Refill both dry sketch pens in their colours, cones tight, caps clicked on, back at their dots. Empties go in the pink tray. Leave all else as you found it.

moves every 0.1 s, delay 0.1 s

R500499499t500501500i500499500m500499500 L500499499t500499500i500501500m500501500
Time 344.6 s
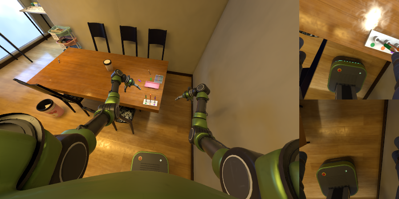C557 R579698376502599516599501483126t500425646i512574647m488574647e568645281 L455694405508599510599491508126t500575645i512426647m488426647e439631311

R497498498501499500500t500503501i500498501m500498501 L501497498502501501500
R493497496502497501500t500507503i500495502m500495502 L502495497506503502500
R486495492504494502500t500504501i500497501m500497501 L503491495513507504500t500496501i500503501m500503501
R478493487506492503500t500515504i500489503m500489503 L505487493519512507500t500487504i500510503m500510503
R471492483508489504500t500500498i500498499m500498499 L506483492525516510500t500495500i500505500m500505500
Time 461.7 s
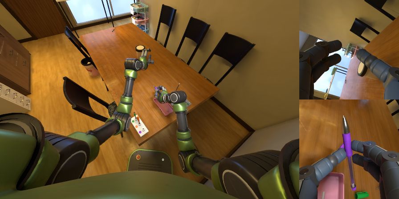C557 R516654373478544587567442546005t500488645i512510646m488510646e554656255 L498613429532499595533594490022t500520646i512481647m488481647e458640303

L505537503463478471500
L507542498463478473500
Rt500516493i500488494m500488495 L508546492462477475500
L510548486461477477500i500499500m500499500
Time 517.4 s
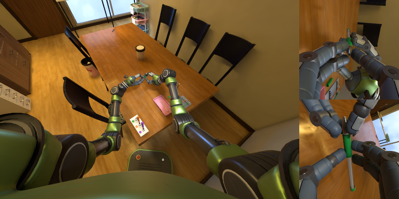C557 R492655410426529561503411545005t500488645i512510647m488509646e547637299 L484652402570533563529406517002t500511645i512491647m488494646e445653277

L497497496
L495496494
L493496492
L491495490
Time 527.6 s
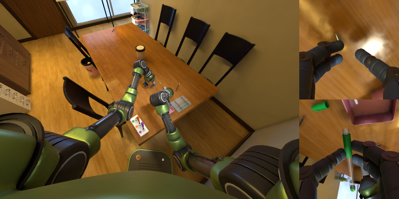C557 R529654367497578562407520471005t500488645i512510647m488509646e548655258 L500673401497599513596506474017t500518646i512484647m488483646e463629315

R569496473488508513500 L548484513524544506500
R569496471489508513500 L551483509523545506500
R568496468491507514500 L553483505523546506500
R567496466492506514500 L555484501522546505500
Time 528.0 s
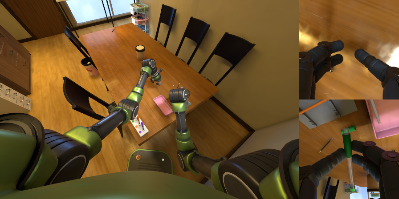C557 R553654362491586551402502479005t500488645i512510647m488509646e553656260 L516668410504592540572525435016t500517646i512484647m488484646e471626319

R565497462494504514500 L556485496522546506500
R564497460496503513500 L556486491521546506500
R562497457498502513500 L556489485520546507500
R560498456500502512500 L555490481520546508500
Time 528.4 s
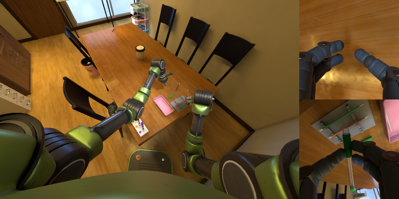C557 R575653350479587545402484485005t500488645i512510647m488509646e558657256 L535663410523580555529548417016t500517646i512484647m488484646e478625318

R555498457501501510500 L553493476519547509500
R548499460502501509500 L550495473518547510500
R536499468502500506500 L547498469517547511500
R523499478502500504500 L543500466516547512500
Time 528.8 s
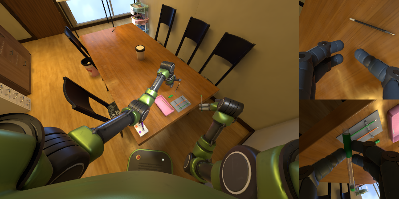C557 R593653336468583546405472486005t500488645i512510647m488509646e560657251 L554661404546571553480566428016t500517646i512484647m488484646e485624315

R512499488 L539503463516547514500
L535505461515546515500i500501500
L530506460514546517500
R499500499 L525507459513546519500
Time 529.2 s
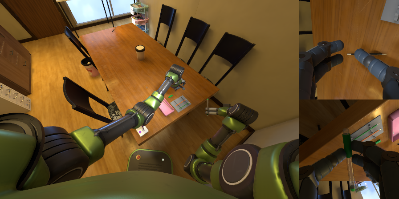C557 R599652330465581547406468485005t500488645i512510647m488509646e560657250 L566661394559571540443571458016t500517646i512484647m488484646e491623311

L520508459512545521500
L515509459511545522500
L510509460509544524500
L506508461508543526500
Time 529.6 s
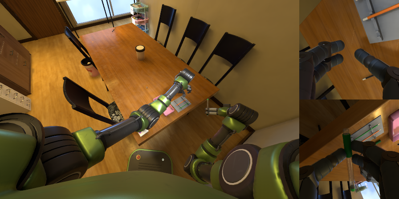C557 R600653330465581547406468485005t500488645i512510647m488509646e560657250 L576665378556581517417555512015t500517646i512485647m488484646e498622306

L502507462508542528500
L498506464507541529500t500499500
L494505467506539529500
L492504470505536529500
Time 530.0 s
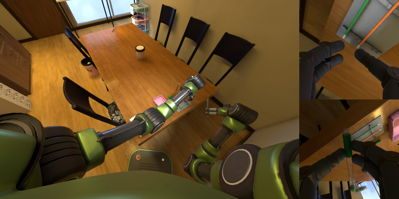C557 R600653330465581547406468485005t500488645i512510647m488509646e560657250 L577668365533594502422526557015t500517646i512485647m488484646e504621300

L492503477504528524500
L493502484503520518500
L494501491502512511500
hold
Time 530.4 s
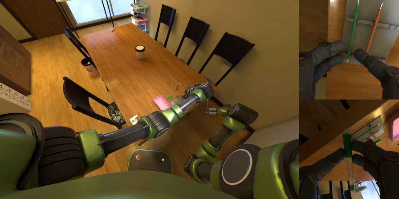C557 R600649323465581547406468485005t500488645i512510647m488509646e561654243 L575666350505600500443503582014t500516646i512485647m488484646e509617288

hold
L499499499500500500500
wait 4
R497499499 L498499499
hold
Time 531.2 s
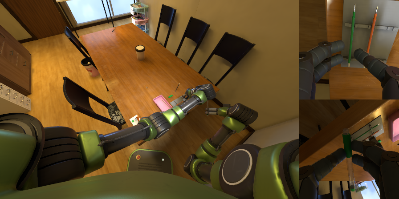C557 R600649323465581547406468485005t500488645i512510647m488509646e561654243 L574666349500600501447500585014t500516646i512485647m488484646e510617287

hold
L498499499
hold
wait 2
L499502500
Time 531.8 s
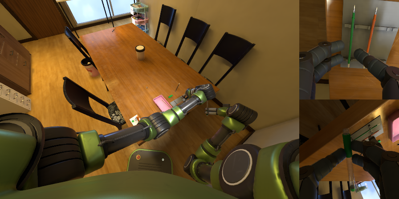C557 R600649323465581547406468485005t500488645i512510647m488509646e561654243 L574666349500600501447500585014t500516646i512485647m488484646e510618287

L498505500
L498510500
L497515500499499500500
L497518501
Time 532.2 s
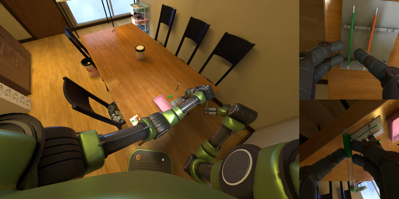C557 R600649323465581547406468485005t500488645i512510647m488509646e561654243 L573669349500600501447500585014t500516646i512485647m488484646e509618287

L497518501
L498516501
L498513500
L499509499
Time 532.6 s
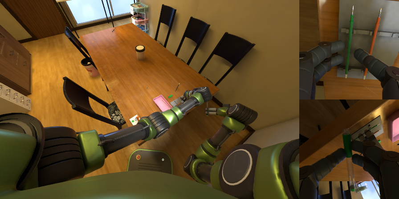C557 R600649323465581547406468485005t500488645i512510647m488509646e561654243 L573675350500600500446500584014t500516646i512485647m488484646e509617288

L499505499
hold
hold
hold
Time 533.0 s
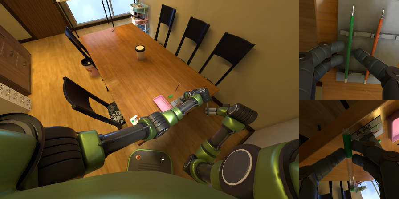C557 R600649323465581547406468485005t500488645i512510647m488509646e561654243 L573677350500600500446500584014t500516646i512485647m488484646e509617288

Lt500495500i500505500m500504500
hold
Lt500494500i500505500m500505500
Lt500494500i500505500m500505500
Lt500494500i500505500m500505500
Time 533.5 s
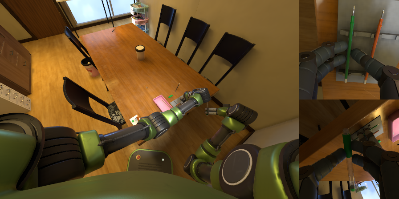C557 R600649323465581547406468485005t500488645i512510647m488509646e561654243 L573677350500600500446500584005t500511646i512489647m488488646e509617288

Lt500499500i500501500m500505500
Lt500497498i500503498m500502499
Lt500493496i500505497m500504498
Lm500503498
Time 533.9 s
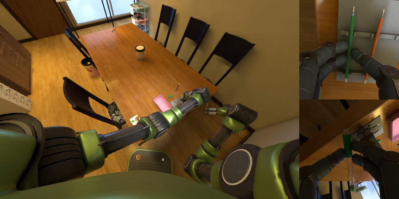C557 R600649323465581547406468485005t500488645i512510647m488509646e561654243 L573677350500600500446500584002t500510646i512490647m488490647e509617288

Lm500504498
Lt500494498i500505498
hold
hold
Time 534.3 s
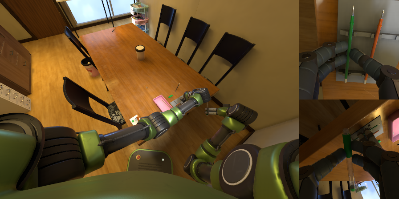C557 R600649323465581547406468485005t500488645i512510647m488509646e561654243 L573677350500600500446500584002t500509645i512490647m488490647e509617288

L499497499
R498499500 L499495499
R492498502502502504500 L499489499
R483498504505505509500 L499484500500500499500
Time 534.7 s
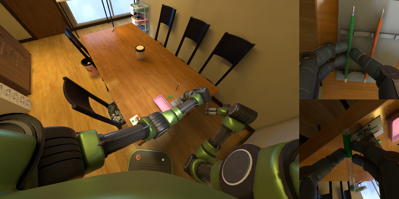C557 R600649323465581547406468485005t500488645i512510647m488509646e561654243 L573676350500600500446500584002t500509646i512490647m488490647e509618288

R469499508509510517500 L501480505498498494500
R456499511511515525500 L503480511495496487500
R445499515511519532500 L505484521491492478500
R439500518510522536500 L505488529487489470500
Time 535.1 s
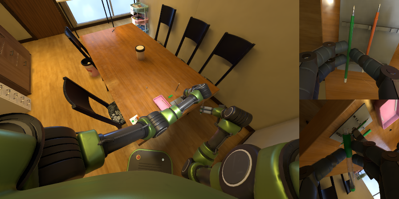C557 R589649327457568560413451492005t500488645i512510647m488509646e557654238 L574670352509600497444508583002t500509646i512490647m488490647e508618289

R436501519507523539500 L504489536482484465500
R434502519504524540500 L501487539478481463500
R434503519500524541500 L495483541474477465500
R434504518496524541500 L488479541471475467500
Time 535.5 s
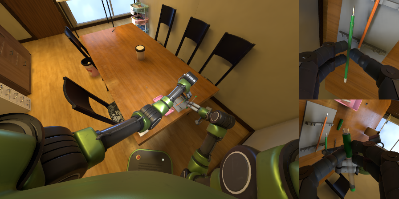C557 R568649334451541577442418507005t500488645i512510647m488509646e551653227 L577667363547586482441546566002t500509646i512490647m488490647e501618299

R434504519492524540500 L481476540469473471500
R434504519489523539500 L475475539467471474500
R434504519485523538500 L468475536466470478500
R434505520482523537500 L463475534465470481500
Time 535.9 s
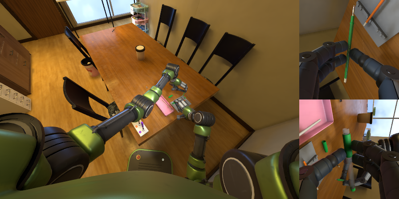C557 R546653348458527587489404525005t500488645i512510647m488509646e552656226 L571662384578558476447581524002t500509646i512490647m488490647e490616319

R434505520478522535500 L457477530464470483500
R434506520474521533500 L454478526463469485500
R434506520471521530500 L450481522462469486500
R435506520468520528500 L447483518462470487500
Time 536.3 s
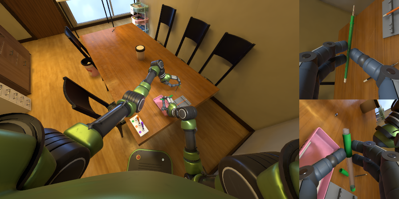C557 R525656355469535589535418545005t500488645i512510647m488509646e557657233 L557654394594533489465589471002t500509646i512490647m488490647e479616326

R436506520466520525500 L445485514462470487500
R438506520465519522500 L443487510462470487500
R444505518466517518500 L443489506462471487500
R451505515469514515500 L442491502461471486500
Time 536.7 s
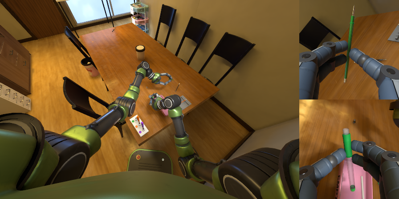C557 R504659362476560577566453558005t500488645i512510647m488509646e554657253 L539649400597519512495569428002t500509646i512490647m488490647e466625323

R464504511476510510500 L442492498461472485500
R476503507483507507500 L442494494461472484500
R487501504 L442495490462473483500
L443496487462473481500
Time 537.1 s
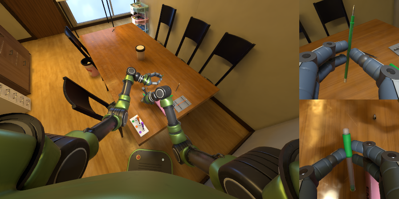C557 R491660362476576561577477559005t500488645i512510647m488509646e547653265 L518646397592515537532530410002t500509646i512490647m488490647e454637308

L443496483463474478500
L443497480463474476500
R501499499 L443497477465475474500
R501499499500500500500 L443497474466476472500
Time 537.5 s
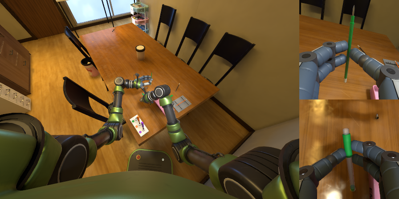C557 R490660362475576560578479559005t500488645i512510647m488509646e546653267 L499645393581515558559481422002t500509646i512490647m488490647e446648291

L446498472470478471500
L449499471473480471500
L456500473478484474500
Rt500513494i500485493 L464501475483487477500
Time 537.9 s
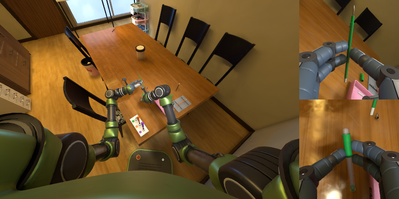C557 R491660362475577559578479559005t500488645i512510647m488509646e546653267 L480644384569513571562438452002t500509646i512490647m488490647e444655270

L476503479489490483500i500505499m500506498
L487505483493493488500
L496506488
L501505491
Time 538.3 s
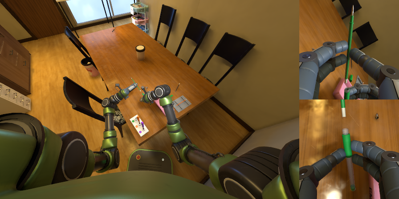C557 R491660362475576560578479559005t500487645i512509646m488509646e546653268 L472645378563510577552421468001t500509646i512490647m488490646e445657256

hold
hold
L501500499500500500500
hold
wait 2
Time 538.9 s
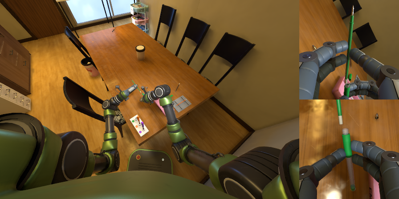C557 R491660362475576560578479559005t500487645i512509646m488509646e546653268 L472647376563510577551420469001t500509646i512490647m488490646e446657254

L501499499
R502500499 L502499499
hold
hold
L501499499
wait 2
L501499499
hold
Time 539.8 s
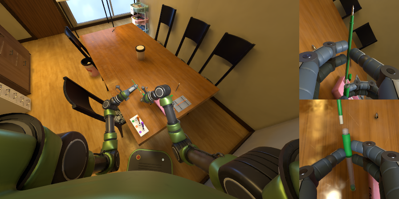C557 R491661362475576560578479559005t500487645i512509646m488509646e546653268 L473647376563510577551420469001t500509646i512490647m488490646e446657254

L502498499501499500500
L503498499
hold
L502498499501499500500
hold
